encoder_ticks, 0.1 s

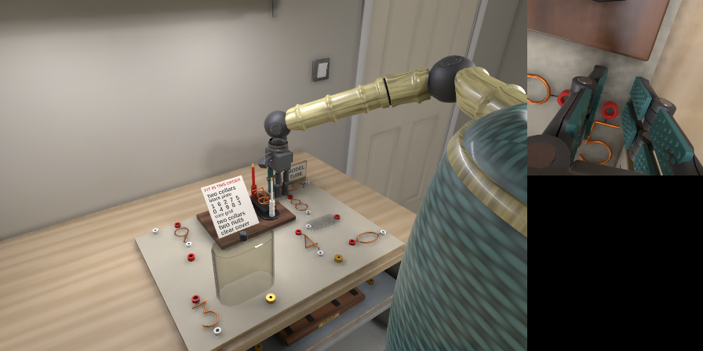R joints 98 19 65 81 -78 -70 -41, 835 13 31, 0 0 -100, 99 17 0, 28. Torso joints 677. Base. Camera -105 398 648, 82 -29 -49, -34 -94 -2
3166,2260,2792,2973,1159,1253,1580,28,677,0,0,2048

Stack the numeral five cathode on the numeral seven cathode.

3165,2259,2792,2971,1159,1253,1580,9,677,0,0,2048
